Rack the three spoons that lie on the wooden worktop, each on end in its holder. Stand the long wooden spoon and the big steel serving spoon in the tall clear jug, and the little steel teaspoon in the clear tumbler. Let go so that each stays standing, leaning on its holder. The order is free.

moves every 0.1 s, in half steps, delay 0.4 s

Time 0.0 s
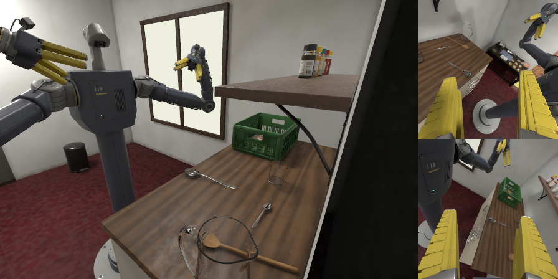C522 R384507418554546570584462460110e326559354 L465513525481545413410457497110e490568597

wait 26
R503502500
R514506498501504504500
R530514497504508507500
R553524491507512513500
R571534485508518517500
R584544478509522521500
R590552473511526523500e522516506
R591558466511528526500e524516508
R592562460508528526500e522514506
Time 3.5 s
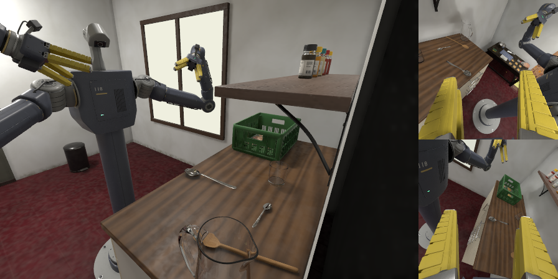C522 R390510418555548568583468455110e328560355 L464513525481545413410457497110e490568597

R586564457508530526500
R585566455506530524500
R583568454504530524500
R582570453504530524500
R578572451502530523500e530508508
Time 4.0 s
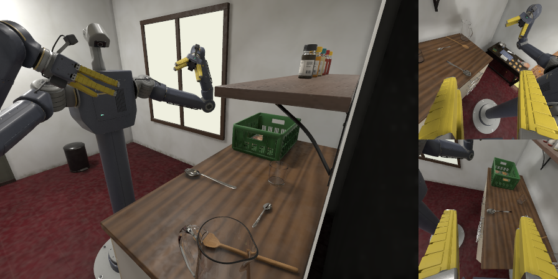C522 R413524410558554561576490436110e334563356 L465513525481545413410457497110e490568597

R576572450501530521460
R575572451501530521460
R573574450498530521460
R573576450497530520500
R573576450495530518500
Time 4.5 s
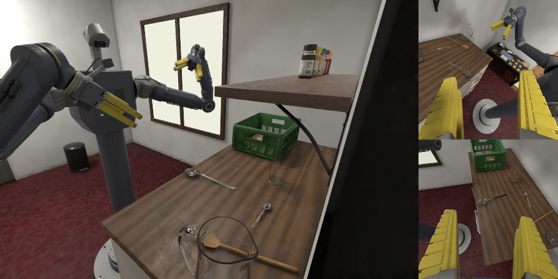C522 R432540400559563550560508420110e340565358 L465513525481545413410457497110e490568597

R571576449495532515460e543512517
R569578448494532514460e543516519
R568580449493530513460e545516521
R568580449491530511460
R568582452491532508460
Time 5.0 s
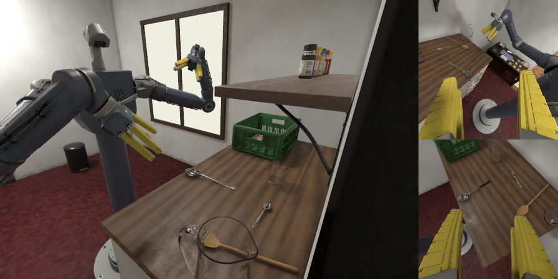C522 R453561386556575534534517407089e349565360 L465513525481545413410457497110e490568597

R568582452489532505460
R565584452487532501460e536516524
R563584454487532498500e532510519
R563584454487532495500e529504516
R563584456486532491500e529502516
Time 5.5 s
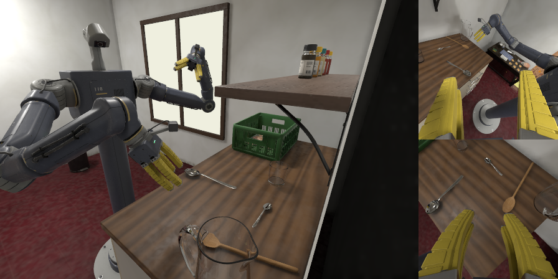C522 R471581373554583516506514401052e361569366 L465513525481545413410457497110e490568597

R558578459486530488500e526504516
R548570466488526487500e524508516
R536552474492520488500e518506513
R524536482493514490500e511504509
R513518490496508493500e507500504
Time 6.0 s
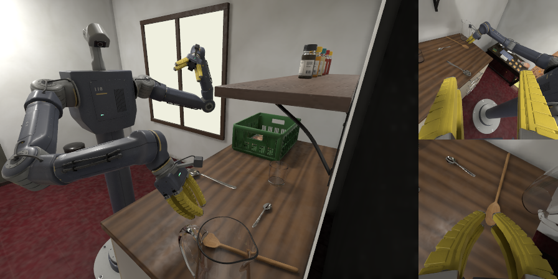C522 R488603362556583492479505402014e370571371 L465513525481545413410457497110e490568597

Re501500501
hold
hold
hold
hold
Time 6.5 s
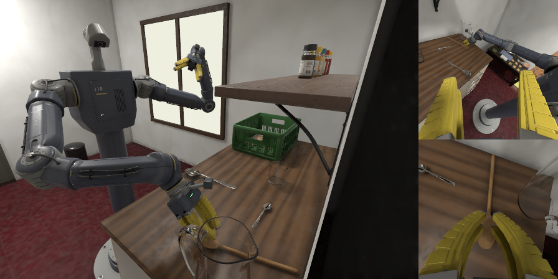C522 R496616356560577477464500407014e375572374 L465513525481545413410457497110e490568597

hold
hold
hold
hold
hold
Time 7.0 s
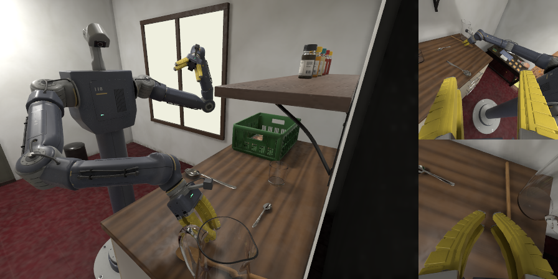C522 R496616356560576477464500407014e375572374 L465513525481545413410457497110e490568597

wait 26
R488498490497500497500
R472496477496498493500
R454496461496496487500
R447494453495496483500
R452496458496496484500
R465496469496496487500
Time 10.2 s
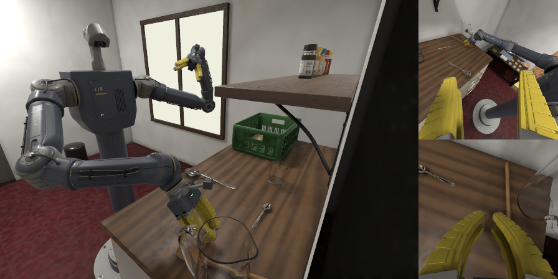C522 R496615355561576477464500407014e374572373 L465513525481545413410457497110e490568597

R482498484
hold
hold
hold
hold
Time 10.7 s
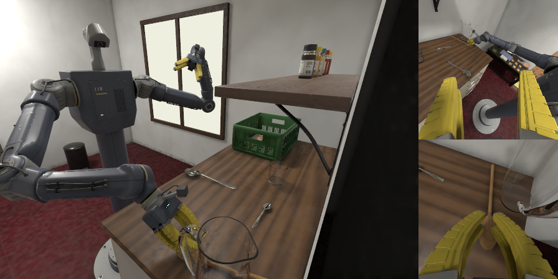C522 R484614345570567476467500406014e357577367 L465513525481545413410457497110e490569597

R500502500
R500506500
R500510500
R500512500
R500512500
R500512500
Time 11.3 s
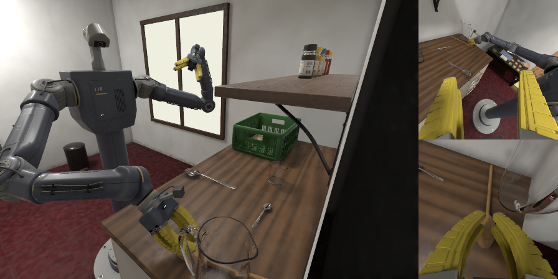C522 R484614345571566476467500405014e356578367 L465513525481545413410457497110e490568597

R500512500
R500512500
R500512500
R500512500
R500512500
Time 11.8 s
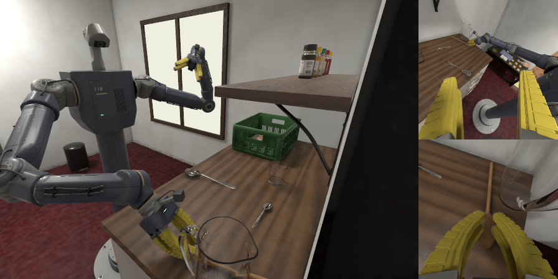C522 R484618345571566476467500405014e356579368 L465513525481545413410457497110e490568597

R500500500
hold
hold
hold
hold
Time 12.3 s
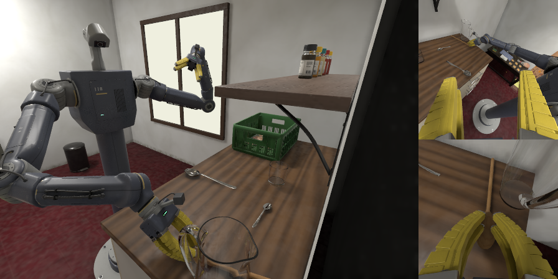C522 R484619345571566476467500405014e356580368 L464513525481545413410457497110e490568597

hold
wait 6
R501504499
R499508499
R490508507
R478508515500496500500
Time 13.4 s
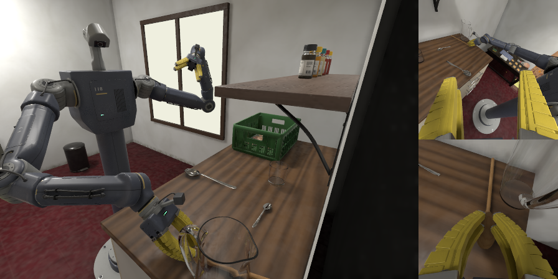C522 R484619345571566476467500405014e356580368 L465513525481545413410457497110e490568597

R470508523500494500500
R465508527500492500500
R458508534499492501500
R449508543500490503500
R441508548501488501500
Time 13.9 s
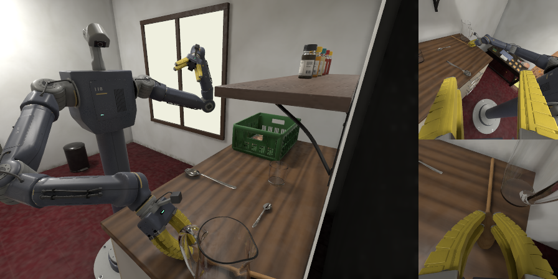C522 R481620346571566477469500405014e354581368 L464513525481545413410457497110e490568597

R438508551501486501500
R436508552501486501500
R438508551501486501500
R436508552501486501500
R436508552501486501500
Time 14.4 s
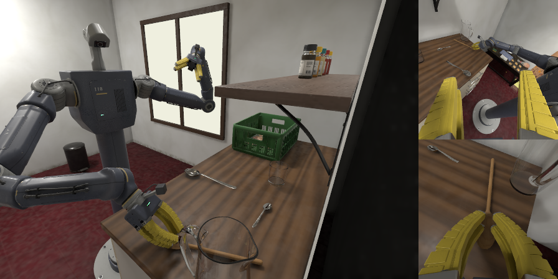C522 R469619356573566482477499403014e341582365 L465513525481545413410457498110e490569597

R436508552501486501500e441492493
R436508552501486501500e442490494
R438508551503488503500e445490497
R444508548503488503500e449492499
R451508541501490501500e458494499
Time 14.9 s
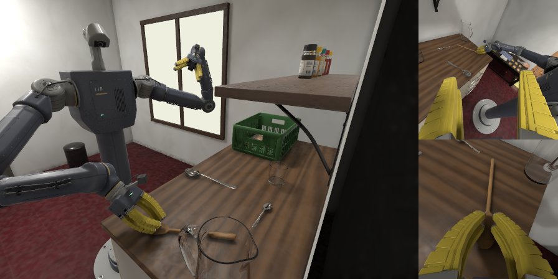C522 R453619369575566490488499401014e325582363 L465513525481545413410457498110e490569597

R458508534501490501500
R467508529501492501500
R474508522501494501500
R483508514
hold
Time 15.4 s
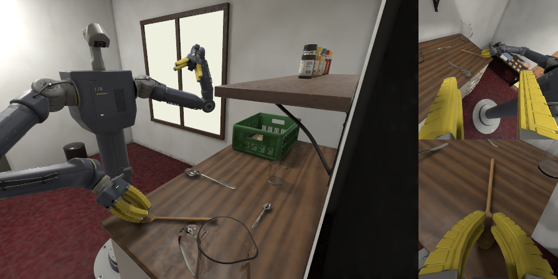C522 R439619380575566497498499400014e311580362 L464513525481545413410457497110e490568597

hold
hold
hold
hold
hold
hold
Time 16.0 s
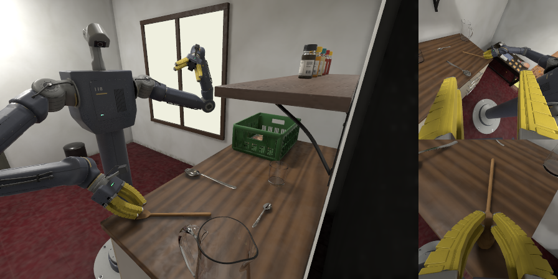C522 R435619383575566500501499400014e306579362 L464513525481545413410457497110e490568597

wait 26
R491496503501500501503
R484484501503500503512
R482464495503498506500
R492452488504498510500
R522454476508498520500
R557466467511496531500
R584480464510496537500
R597490469508496537500
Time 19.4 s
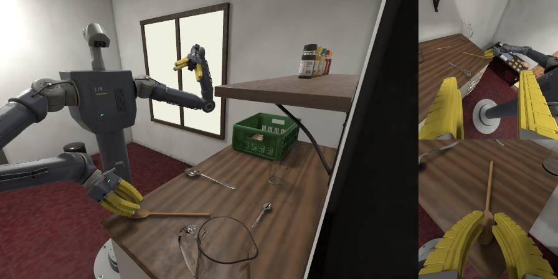C522 R432615383573568501502501400025e305576361 L465513525481545413410457497110e490568597

R602500477506496538500
R604508484503496538500
R603514496500496538500
R599520505495498538500
R593526516492500538500
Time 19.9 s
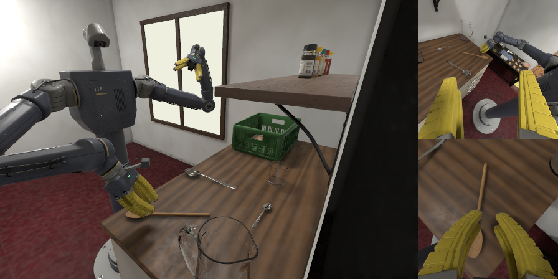C522 R449609375552585510503509401028e330566356 L464513524481545413410457497110e490568597

R586528526488502536500
R574528532486502532500
R560526534484502526500
R540522528485504519500
R526516519490504512500
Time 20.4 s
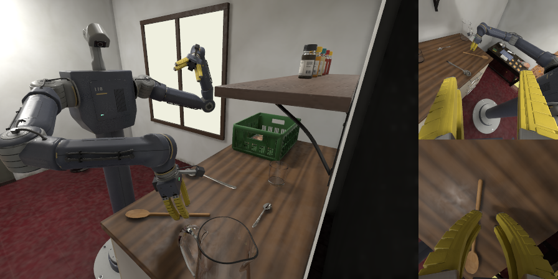C522 R475613376519598510502510401028e373554367 L465513524481546413410457497110e490568597

R513510507494502506500
hold
R500502500
hold
hold
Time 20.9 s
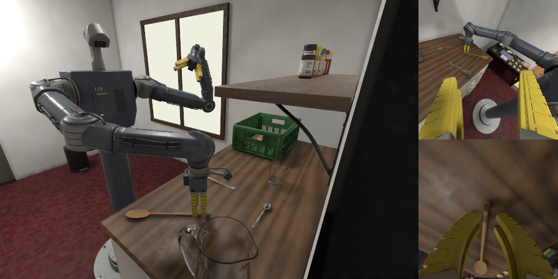C522 R487618383501600501499501400028e400549387 L465513525481545413410457497110e490568597

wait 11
R494508503
R491518505
R489524505
R491524505
R493522501
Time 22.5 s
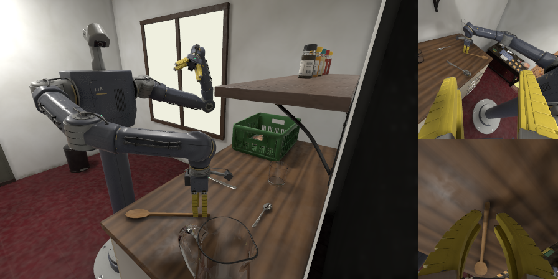C522 R487619383501600500499500400028e401549388 L465513525481545413410457497110e490568597

R494520500
R496516498
R497512500
R497508500
hold
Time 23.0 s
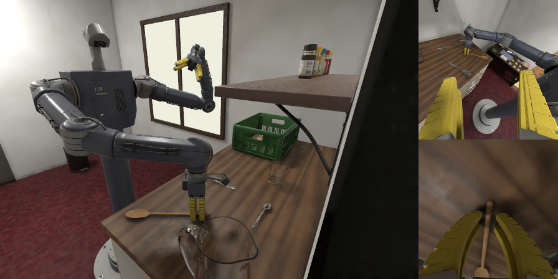C522 R485624384501600500499500400028e399553387 L465513525481545413410457497110e490568597

R497508500499498501490
R497508500500498503490
R497508500501500501490
hold
R499508499500500500478
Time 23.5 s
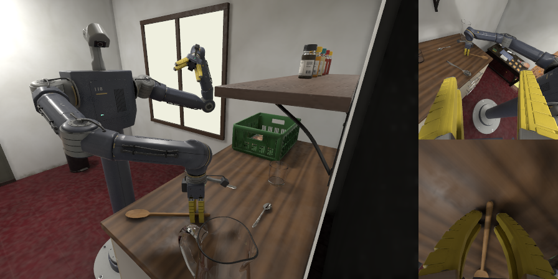C522 R484626384501600500499500400028e399554387 L464513525481545413410457497110e490568597

hold
hold
hold
hold
hold
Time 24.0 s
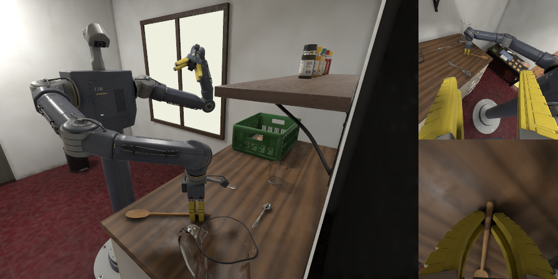C522 R484626384500600500500500400012e399554387 L464513525481545413410457497110e490568597

hold
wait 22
R500490500
R499474499
R500452494502500496500
R500436489502502490500
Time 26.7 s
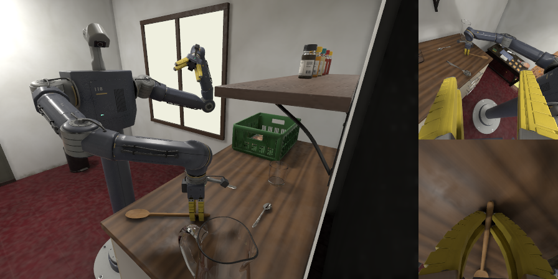C522 R484626384500600500500500400011e399554387 L464513525481545413410457497110e490568597

R501420480501504480500
R501408472501504472500
R499398465502504465500
R501398460504506463500
R502396459502506465500e435490454
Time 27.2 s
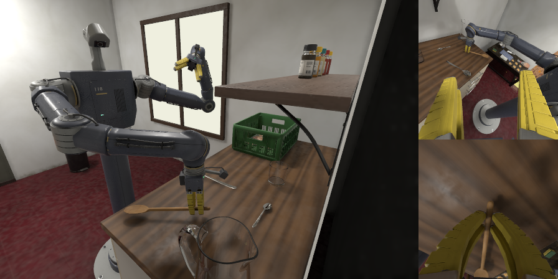C522 R484616382505600500499500400010e396549383 L465513525481545413410457497110e490568597

R505398459502506465500e442492462
R505398459501506463500e444492467
R505398456499506465500
R507398455499506465500
R510400455499506465500
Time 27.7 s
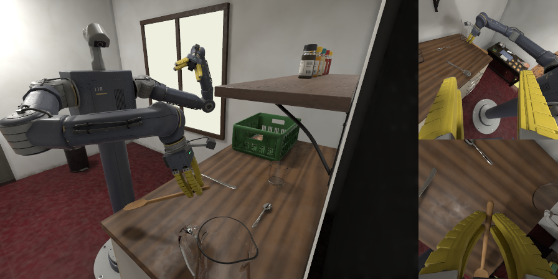C522 R484589373535594500494502400010e379543369 L465513525481545413410457498110e490569597

R508400454499506465500
R510400452498506466500
R510400449498508466500
R513402449498508466500
R514404445498508466500
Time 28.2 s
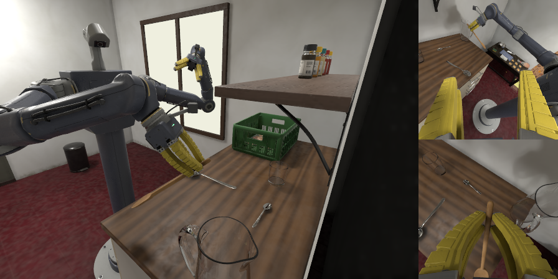C522 R486563361563578497490505401010e367540362 L464513525481545413410457497110e490568597

R516404444497508465500
R516406441497508465500
R517410440495508466500
R520412434494508464500
R522416430494510462500
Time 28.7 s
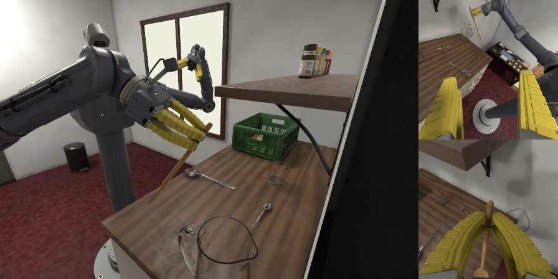C522 R489537348583555492485507401010e362539360 L465513525481545413410457497110e490568597

R525426424494510462500
R525438421494510464500
R525456424494510467500
R522474433494510470500
R517490448495508477500
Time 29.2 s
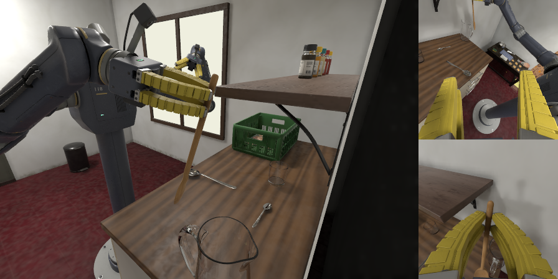C522 R494516333594529484481508402010e364539361 L464513525481545413410457497110e490568597

R511498465496506484500
R506500483497504491500
R503500494
hold
hold
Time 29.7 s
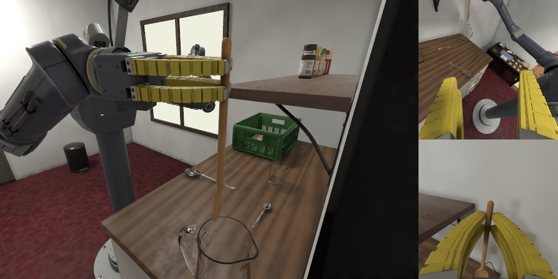C522 R499506314597501476476509403010e373542365 L465513524481545413410457497110e490568597

hold
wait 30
R500516494501500499500
R500532489504500499500
R500556483506500497500
R499570482507500499500
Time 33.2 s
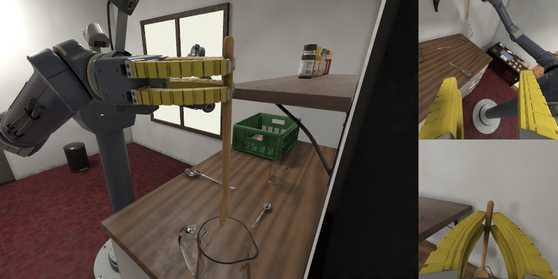C522 R500506313597499475475509404010e374542366 L465513525481545413410457497110e490568597

R498584483507500499500
R496586484509500497500
R496588484509500497500
R498586486509500497500
R499584484509500497500
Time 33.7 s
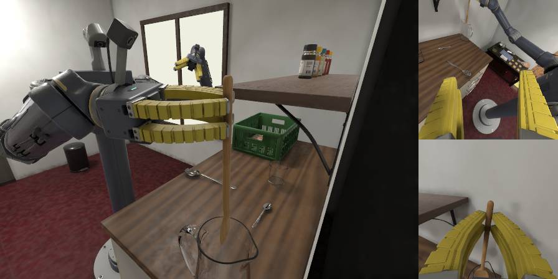C522 R500518309597499475475513404010e374548367 L465513525481545413410457497110e490568597

R499586484509500497500
R500584489507500499500
R502580493507500499500
R500568494507502499500
R503558497507502499500
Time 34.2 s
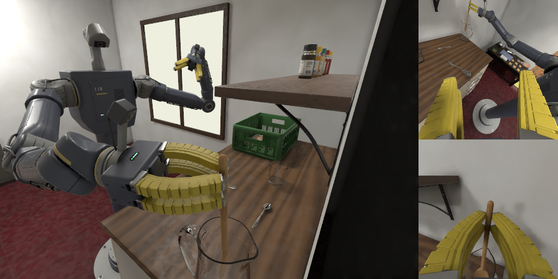C522 R499540305597498475476521405010e374561369 L465513525481545413410457497110e490568597

R501544499504500499500
R501536499503500500500
R500528497503500500500
R501520499503500500522
R500512500
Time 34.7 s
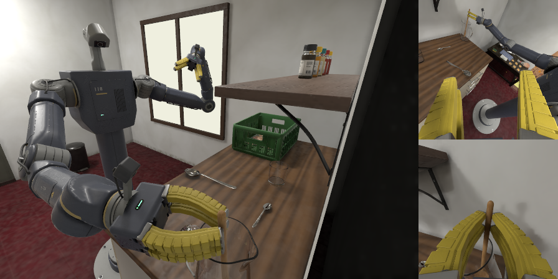C522 R499558304597499475476527407010e376569374 L464513525481545413410457497110e490568597

R500504500
hold
hold
hold
hold
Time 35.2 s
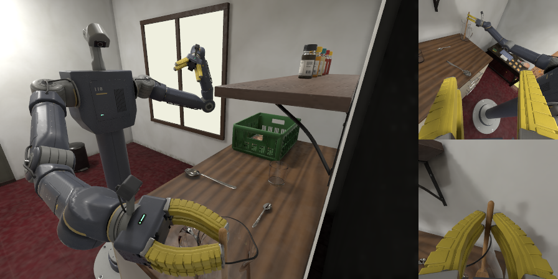C522 R499564304597499475476529407019e378571375 L465513525481545413410457497110e490568597

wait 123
R486496502
R472492508
R453490517501496501500e433536476
R444490531503492506500e417532471
R436498552504484513500e401520462
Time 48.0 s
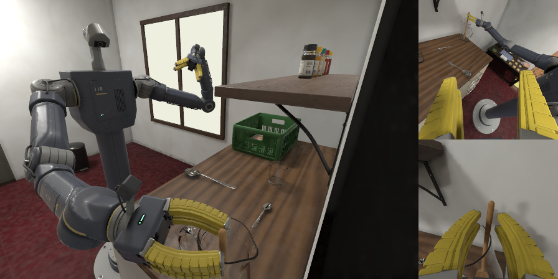C522 R499564304597499475476529407032e378571375 L465513525481545413410457497110e490568597

R434510573507476521500e396504458
R441522592505474528500
R451530602505478531540
R461536607503482533540
R466538607503484533540
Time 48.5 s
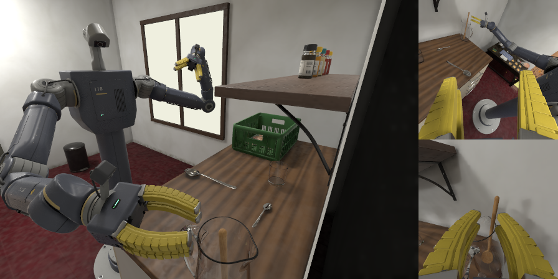C522 R486562312598506482481530407032e360578369 L464513525481545413410457498110e490569597

R472540607501486533536
R477540610499488534500
R483542610501490535500
R486542607501494535500
R490544609501496535500
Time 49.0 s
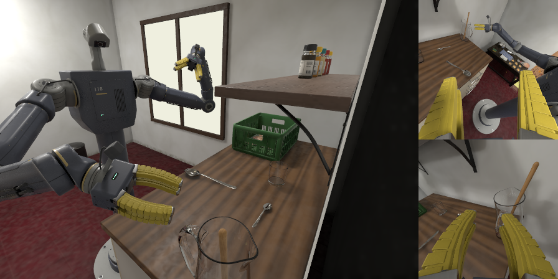C522 R475571338595532497487529405056e339575361 L464513525481545413410457498110e490568597

R493542609499498534500
R494544607501498535500
R496544606501500535500
R499542606501502535500
R501544609501502535500
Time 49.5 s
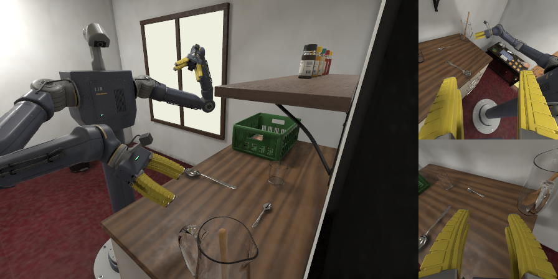C522 R471582366581559502484524404075e339570359 L464513524481545413410457497110e490568597

R503544608502504537500
R504544606502506537500
R506542605501506535500
R509544605502506537500
R511544605502508537500
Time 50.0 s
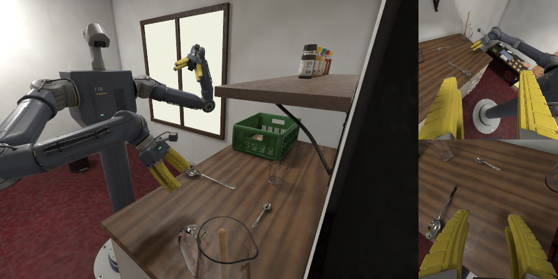C522 R470593394559580501476518405075e354565361 L464513524481545413410457497110e490568597

R513542606502508537500
R514542605503510535500
R517542605503510535500
R519538595505510534500
R519530584503510530500
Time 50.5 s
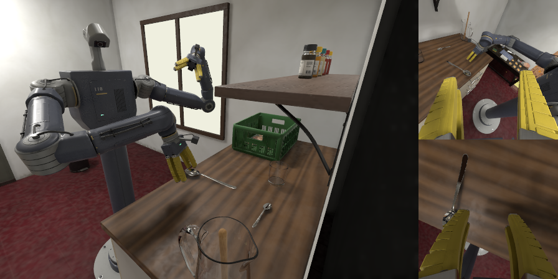C522 R472604418534594499466511407075e380559373 L465513524481545413410457497110e490568597

R514522561504508521500e552508566
R510516543502504514500
R505508520501502507500
R503502506
hold
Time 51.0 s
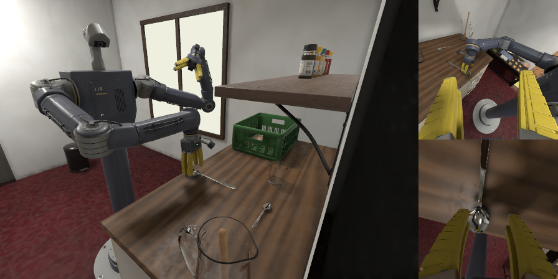C522 R476614443504600500456502410075e404558394 L465513525481545413410457497110e490568597

hold
R500500500
hold
hold
hold
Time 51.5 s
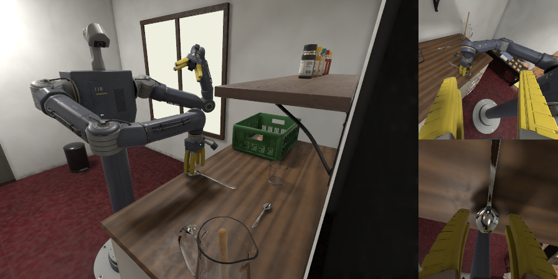C522 R478616449497600501454499411075e408559400 L464513525481545413410457497110e490568597

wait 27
R493508504
R487516507
R486522508
R490524507
R493524504
R494520503
R496516501
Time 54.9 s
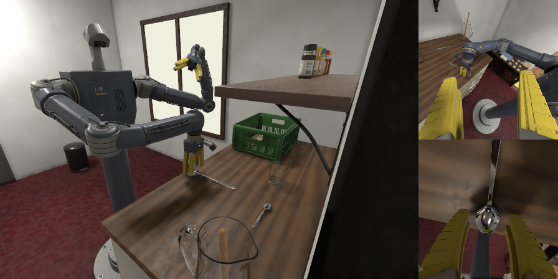C522 R476617450497600501454499411075e408560400 L464513525481545413410457497110e490568597

R496514501
hold
R499504501
hold
R500500500500500500460
